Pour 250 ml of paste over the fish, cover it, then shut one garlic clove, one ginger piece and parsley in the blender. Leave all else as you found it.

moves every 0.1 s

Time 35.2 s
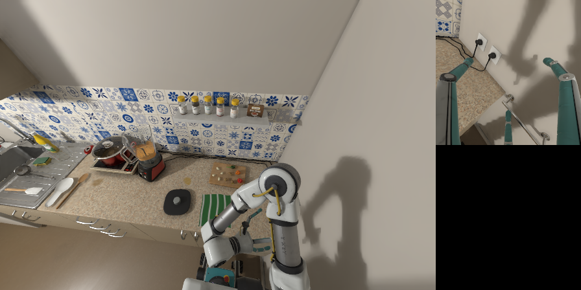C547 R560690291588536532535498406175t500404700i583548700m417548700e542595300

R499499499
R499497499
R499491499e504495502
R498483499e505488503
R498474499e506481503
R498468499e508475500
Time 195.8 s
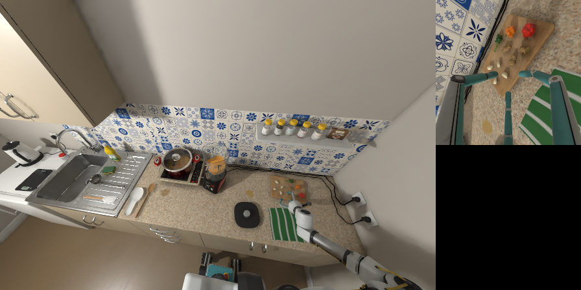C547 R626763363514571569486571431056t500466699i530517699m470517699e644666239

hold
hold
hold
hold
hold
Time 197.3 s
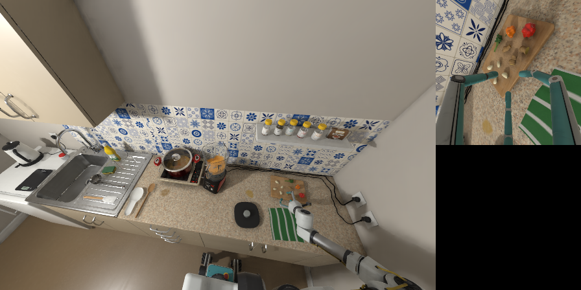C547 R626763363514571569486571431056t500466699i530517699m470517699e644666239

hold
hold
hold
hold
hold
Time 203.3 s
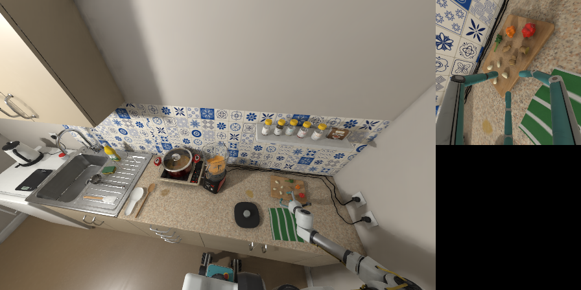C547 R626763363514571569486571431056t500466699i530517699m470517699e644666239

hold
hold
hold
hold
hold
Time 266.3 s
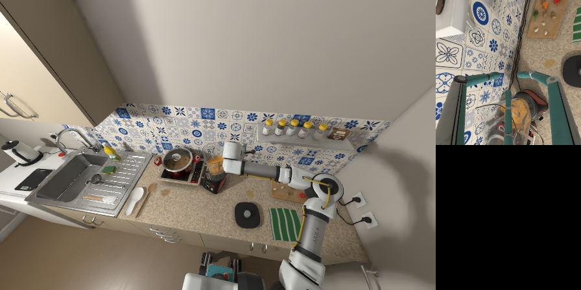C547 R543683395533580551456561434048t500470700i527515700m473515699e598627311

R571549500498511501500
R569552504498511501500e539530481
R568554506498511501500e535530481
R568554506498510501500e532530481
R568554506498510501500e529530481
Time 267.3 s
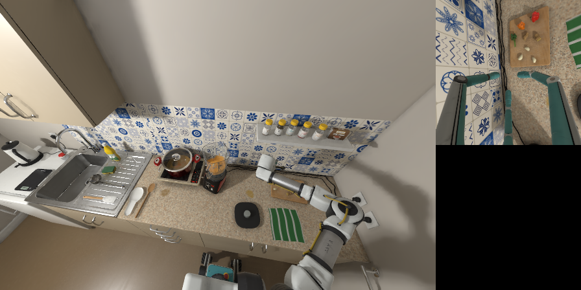C547 R600726398541584536435555447048t500470700i527515700m473515699e621651297

R569554506499510501500e509525492
R569554506499510502500e506524496
R569553507499510502500
R567552506499509502500
R563548506499508501500
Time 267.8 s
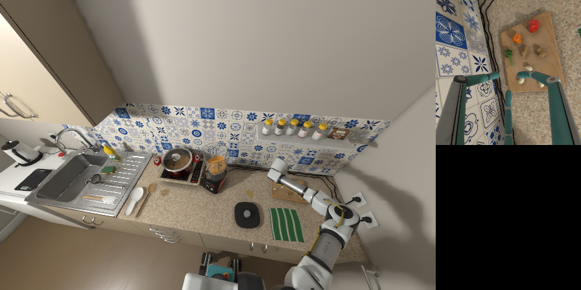C547 R629749400544586527427551455048t500470700i527515700m473515699e623661295

R554541505499507501500
R541532503499506500500
R528521502500504500500
R515510500
hold
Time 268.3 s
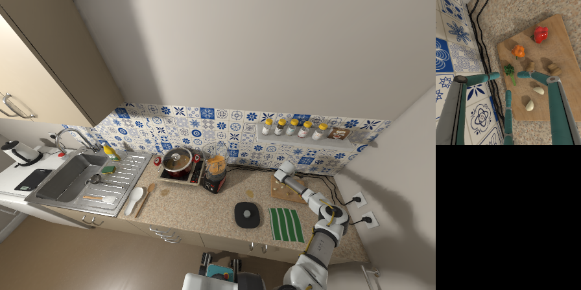C547 R646762401544587522423550460048t500470700i527515700m473515699e620668297

hold
hold
hold
hold
hold
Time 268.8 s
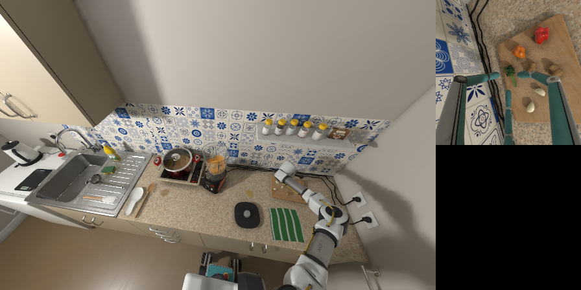C547 R646762401545587523423550460048t500470700i527515700m473515699e620669297

hold
hold
hold
hold
hold
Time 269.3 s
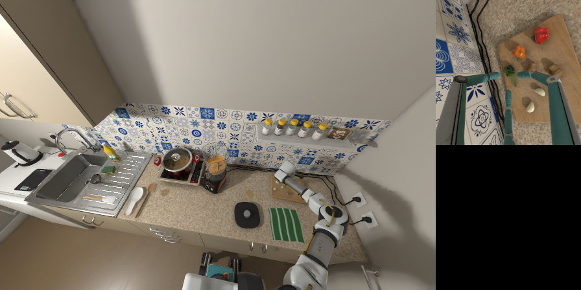C547 R646762401545586523423550460048t500470700i527515700m473515699e620669297

hold
hold
hold
hold
hold
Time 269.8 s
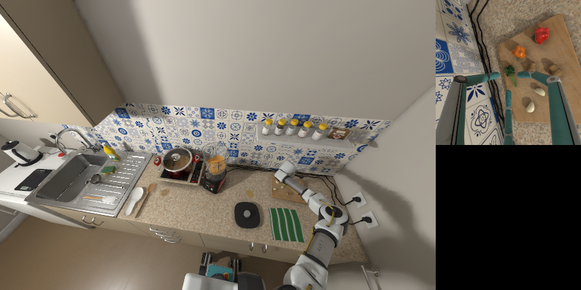C547 R646762401545586523423550460048t500470700i527515700m473515699e620669297

hold
hold
hold
hold
hold
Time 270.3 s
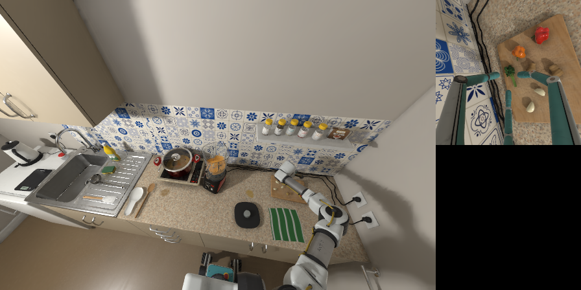C547 R646762401545586523423550460048t500470700i527515700m473515699e620669297

hold
hold
hold
hold
hold
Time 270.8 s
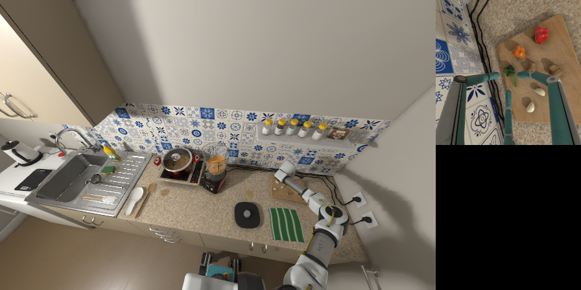C547 R646762401545586523423550460048t500470700i527515700m473515699e620669297

hold
hold
hold
hold
hold
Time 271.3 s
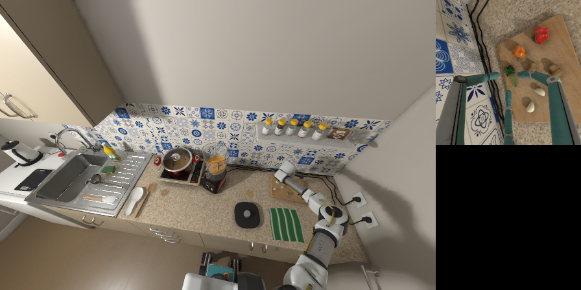C547 R646762401545586523423550460048t500470700i527515700m473515699e620669297

hold
hold
hold
hold
hold
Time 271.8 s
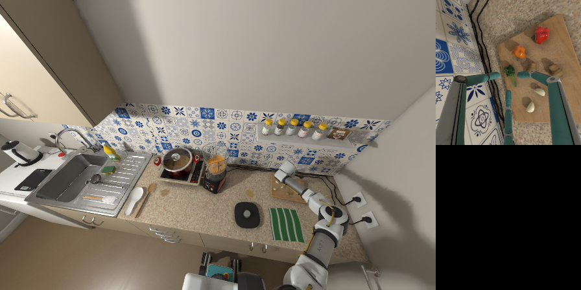C547 R646762401545586523423550460048t500470700i527515700m473515699e620669297

hold
hold
hold
hold
hold
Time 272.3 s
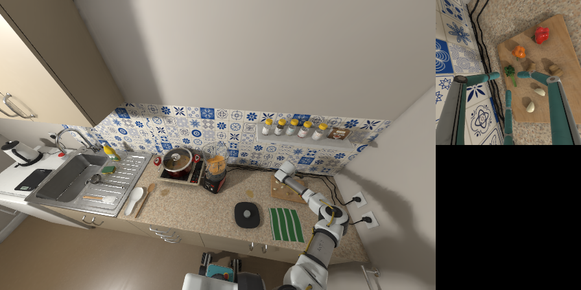C547 R646762401545586523423550460048t500470700i527515700m473515699e620669297

hold
hold
hold
hold
hold
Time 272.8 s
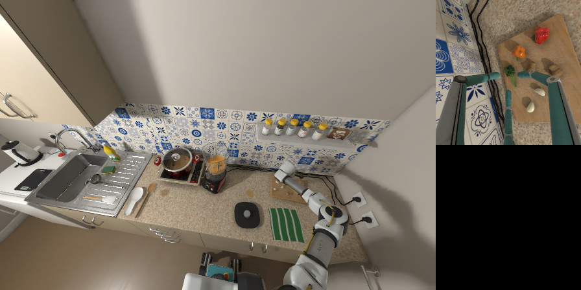C547 R646762401545586523423550460048t500470700i527515700m473515699e620669297

hold
hold
hold
hold
hold
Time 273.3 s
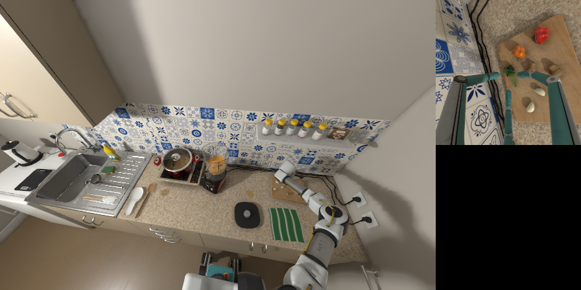C547 R646762401545586523423550460048t500470700i527515700m473515699e620669297

hold
hold
hold
hold
hold
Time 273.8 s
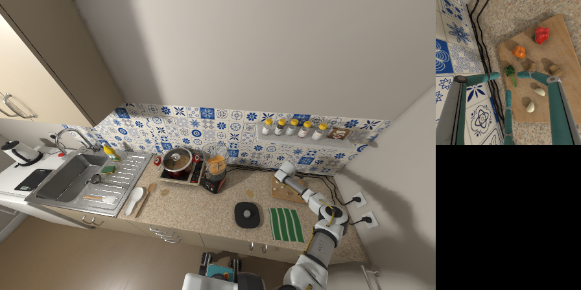C547 R646762401545586523423550460048t500470700i527515700m473515699e620669297

hold
hold
hold
hold
hold
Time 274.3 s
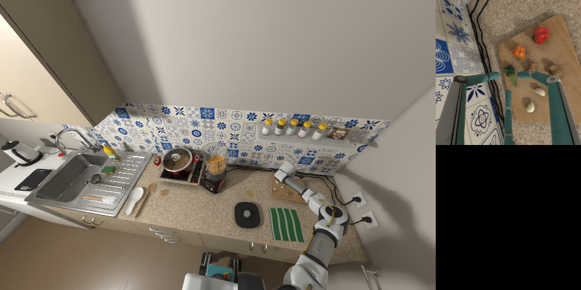C547 R646762401545586523423550460048t500470700i527515700m473515699e620669297

hold
hold
R505504500500501500500
R511510501500502500500
R518517502500503500500
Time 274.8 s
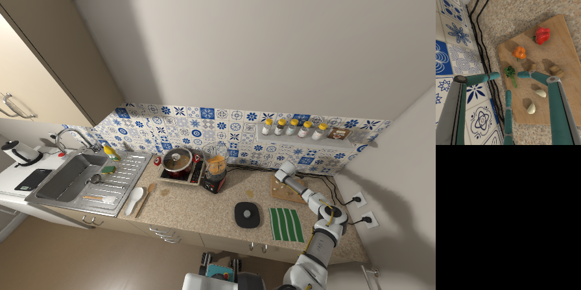C547 R648764401545587522423550461048t500470700i527515700m473515699e620669298

R521520502500503500500e487514510
R518519501
R511518500
R505516500
R501515500
